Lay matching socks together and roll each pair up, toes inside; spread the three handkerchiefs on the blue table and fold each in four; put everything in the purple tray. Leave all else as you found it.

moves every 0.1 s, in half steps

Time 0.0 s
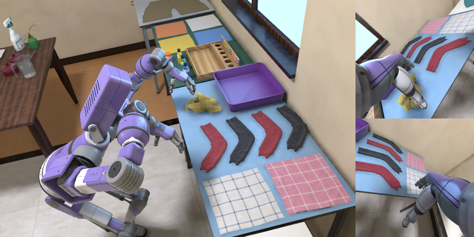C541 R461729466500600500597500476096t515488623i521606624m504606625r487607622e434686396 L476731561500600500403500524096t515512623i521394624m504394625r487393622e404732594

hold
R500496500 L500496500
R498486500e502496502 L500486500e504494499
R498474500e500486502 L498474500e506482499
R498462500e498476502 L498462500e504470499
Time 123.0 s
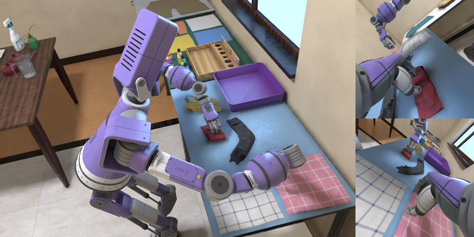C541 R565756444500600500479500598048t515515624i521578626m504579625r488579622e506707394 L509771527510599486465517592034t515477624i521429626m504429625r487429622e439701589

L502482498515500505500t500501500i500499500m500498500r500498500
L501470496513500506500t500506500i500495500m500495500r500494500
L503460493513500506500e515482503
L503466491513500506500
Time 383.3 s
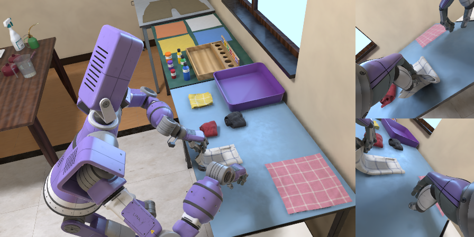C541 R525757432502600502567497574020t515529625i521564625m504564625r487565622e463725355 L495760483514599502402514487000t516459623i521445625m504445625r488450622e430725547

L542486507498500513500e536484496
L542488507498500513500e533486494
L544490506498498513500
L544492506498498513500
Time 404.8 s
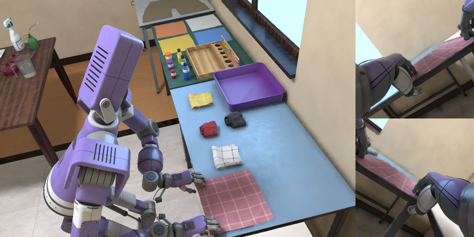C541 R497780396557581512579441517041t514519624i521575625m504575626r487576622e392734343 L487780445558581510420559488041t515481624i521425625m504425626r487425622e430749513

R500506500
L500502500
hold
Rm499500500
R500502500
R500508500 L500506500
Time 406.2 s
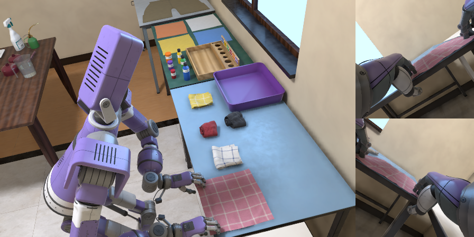C541 R496781396558581512579441517043t514519624i521577626m504577625r487576622e390735345 L487781445558581510420559488042t515481624i521424625m504423625r487425622e430749513

R491506497i500497500m500494500 L491504497
R491506497 L492504499m501504500
R489506498i500496499 L491504497498500500500m501505500
R489506498m500493499 L491504497
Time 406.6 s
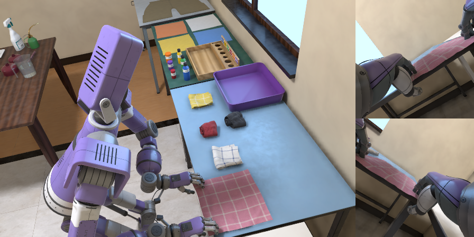C541 R494781396558580512579441517042t514519624i521575626m504577626r487576622e388735346 L485781445559580509421560487042t515481624i521425625m504423626r487425622e429749512

R492506499i500497500 L491504497
R491506497 L491504497i499502500
R491508497m500493498 L494504499m500506499
L496504499
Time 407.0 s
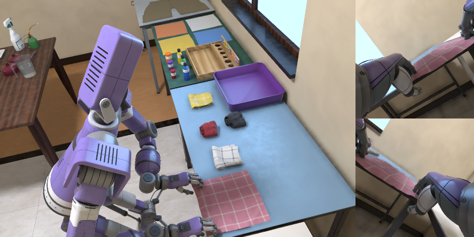C541 R493781395558580512579441517042t514519624i521575626m504576626r487576622e386734346 L484781445559580509421560487041t515481624i520425625m505424626r487425622e428750512

R498506498i500497499 Li500502500
hold
Rm500494499 Lm499506498
hold
Li501501500
Ri500499500 Lm500505499
Rt501503500i500497500m500497500r500497500 Lt500498500i501503500m500502500r500502500
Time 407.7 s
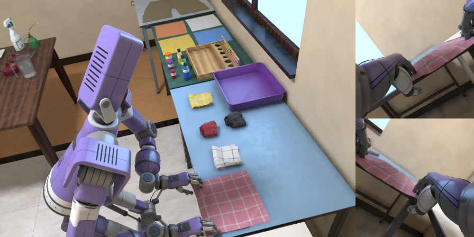C541 R493781395558580512579441517040t514519624i521574625m504575625r487576622e386734346 L484781445559580509421560487040t515481624i521426626m504425625r487425622e428750512

R500506500502502500500t501505499i500498500m500498500r500494500 L502504500t500497500i500503500m500501500r500506500
R504506499t500502500m500500501r500497500 L504504501500502500500t501490499i500506499m501502500
R506504501502502500500t500504500i500495500m500501500r500496500 L506502501502502498500t500497500i500505499m500499500
R506502501502500498500t500506499i500496499m500498499 L506502501t500498500i500503500m500500501r500502500
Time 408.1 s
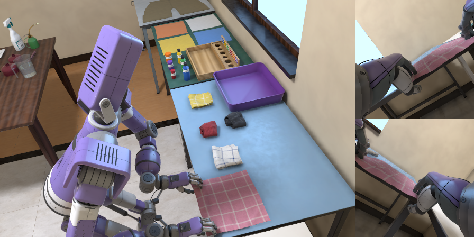C541 R494780396559580513578439515036t515523624i521572625m504575625r487570622e385735348 L485781445560579509421561488033t516475624i521428625m504426625r487431622e428750513

R506502501500500500500t500501500i500499500m500497500r500497500 L506500501500500502500t500491498i499508499m500504500r500502500
R504500501499500504500t500503500i500496500m500492500r500496500 L504498501499500504500t499497500i500504500m500505500r500504500
R506498501499500506500t500502501i500497501m500496501 L506498501499500506500i500505500m500505500
R504498499499500506500i500496500m500495500r500495500 L504498501t500501501i500504500m500505500r500504500
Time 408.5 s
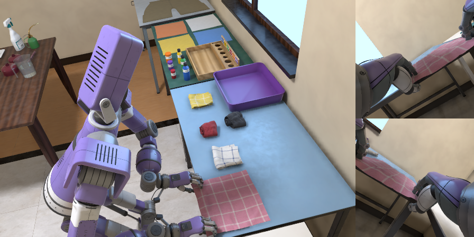C541 R495780396558581512579441516028t515527624i521569626m504571626r487566622e388735346 L485780445558581508420559488026t515472624i521432625m504430625r487435622e429749513

R504500499499500506500t500504500i500495500m500495500 L504498501501500506500t500499501i500504500
R504498501499500506500t500505500i500494500m500494500r500496500 L504498501499500506500t500498501i500505500m500505500r500504500
R506496501499500508500m500494500 L504496499499500508500t500497500i500505500m500505500
R504496499498500511500t500504500i500494500m500494500r500496500 L504496501498500511500t500496500i500505500m500505500r500504500
